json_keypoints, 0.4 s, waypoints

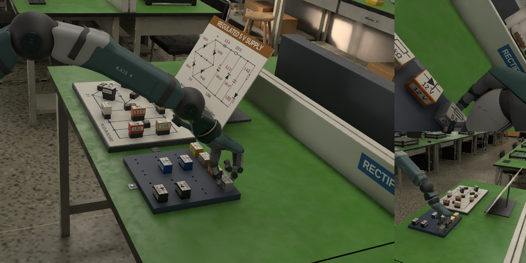R -100 -705 24, -19 0 -98, 2 -100 0, 8, tips 15 30 124, 16 62 125, 7 44 69. Base. Camera -1016 -170 664, 81 -39 -44, -39 -92 10
{"arm": {"points": [-77.2, -704.8, 141.4, -100.6, -691.2, 23.7, -100.0, -718.8, 23.6], "thumb": [14.7, 30.2, 124.3], "index": [15.7, 61.9, 125.4], "middle": [6.7, 43.8, 69.5]}, "base": [0.0, 0.0, 0.000]}

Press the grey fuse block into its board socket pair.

{"arm": {"points": [-76.5, -704.9, 180.9, -99.5, -695.1, 63.1, -99.1, -715.1, 63.1], "thumb": [20.7, 70.1, 104.3], "index": [23.3, 22.7, 103.3], "middle": [6.7, 43.8, 65.6]}, "base": [-0.1, 0.0, 0.000]}
